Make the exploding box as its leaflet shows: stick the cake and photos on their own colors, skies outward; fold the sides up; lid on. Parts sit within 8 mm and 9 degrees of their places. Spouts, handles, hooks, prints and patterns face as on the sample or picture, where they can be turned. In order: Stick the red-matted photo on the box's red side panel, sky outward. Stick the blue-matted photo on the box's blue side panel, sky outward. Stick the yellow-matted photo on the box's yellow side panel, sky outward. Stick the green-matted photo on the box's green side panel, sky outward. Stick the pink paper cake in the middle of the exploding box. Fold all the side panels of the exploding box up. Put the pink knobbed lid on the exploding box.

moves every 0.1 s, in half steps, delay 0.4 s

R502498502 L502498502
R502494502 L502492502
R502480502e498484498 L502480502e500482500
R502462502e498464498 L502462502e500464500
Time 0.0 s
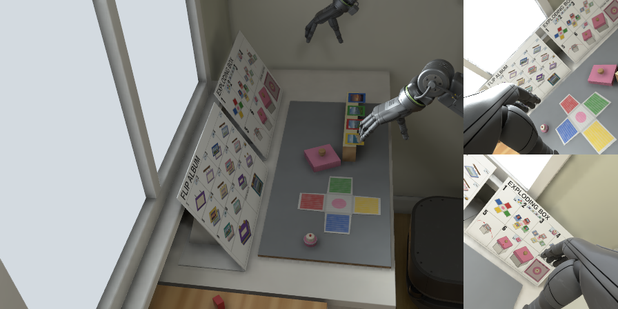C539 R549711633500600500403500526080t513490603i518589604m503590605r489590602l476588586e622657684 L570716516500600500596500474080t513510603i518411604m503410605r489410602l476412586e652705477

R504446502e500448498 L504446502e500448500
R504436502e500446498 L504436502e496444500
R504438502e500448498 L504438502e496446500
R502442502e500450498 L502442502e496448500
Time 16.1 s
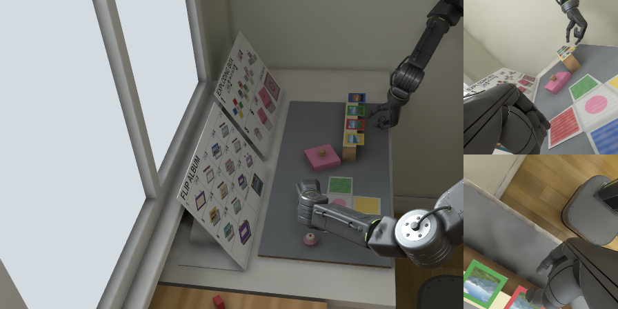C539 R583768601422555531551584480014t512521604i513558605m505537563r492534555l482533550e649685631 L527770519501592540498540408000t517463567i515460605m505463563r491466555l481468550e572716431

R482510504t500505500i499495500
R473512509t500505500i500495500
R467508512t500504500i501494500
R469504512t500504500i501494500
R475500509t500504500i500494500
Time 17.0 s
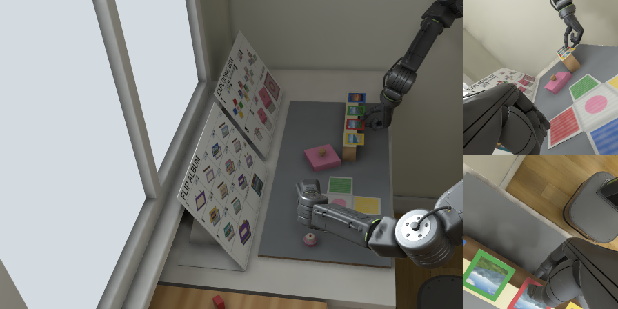C539 R578770602422554531550584480004t512527604i513551606m505537563r492534555l482533550e645685631 L527770519501592540498540408000t517463567i515460605m505463563r491466555l481468550e572716431

Rt500501499i500497499
Rt501505498i501493498m500500498r500500499l500500499
Rt501507497i502492497m500500497r500500497l500500498
Ri501492497l501500498
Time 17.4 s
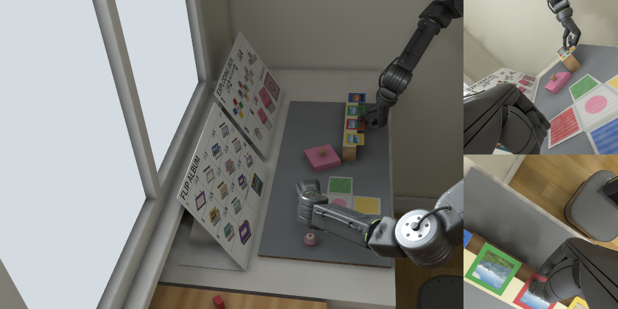C539 R575770603422554531550584480000t513531605i514544606m505537563r492534555l482533550e644685630 L527770519501592540498540408000t517463567i515460605m505463563r491466555l481468550e572716430

Rm500500497l501500498
Rm500500497r500500498l501500498
Rr500500498
Rm500500497r500500498l500500498
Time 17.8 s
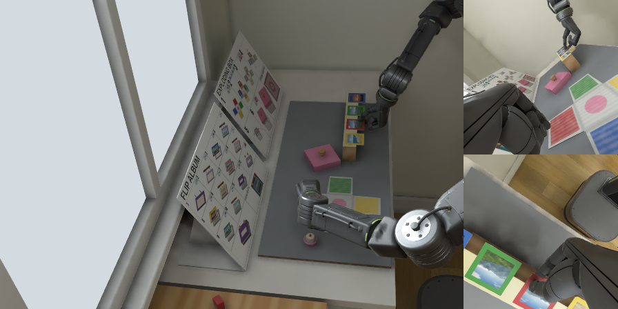C539 R575770603422554531550584480000t513532604i514542605m505537561r492534554l482533549e644685630 L527770519501592540498540408000t517463567i515460605m505463563r491466555l481468550e572716430

Rr500500498l500500498
Rm500500498r500501498
hold
hold
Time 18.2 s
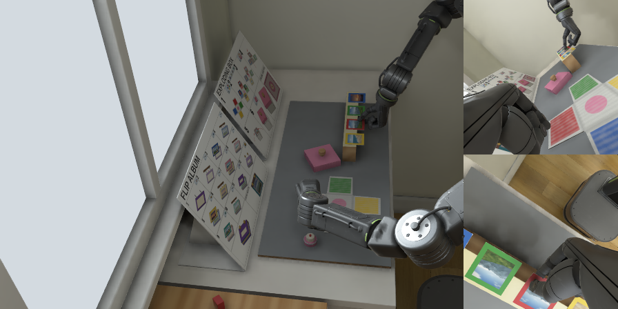C539 R575770603422554531550584480000t513532604i514542605m505537557r492534551l483533547e644685630 L527770519501592540498540408000t517463567i515460605m505463563r491466555l481468550e572716430

R504500500
hold
hold
R502492500498500486500
R500486500495500474500
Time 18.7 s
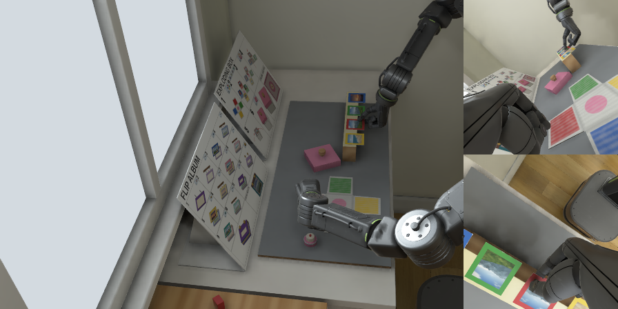C539 R575770603422554531550584480000t513532604i514542605m505537555r492535549l482533545e644685630 L527770519501592540498540408000t517463567i515460605m505463563r491466555l481468550e572716430

R498480498494500465500
R496480498491500463500
R494480497491500461500
R491480495491500461500
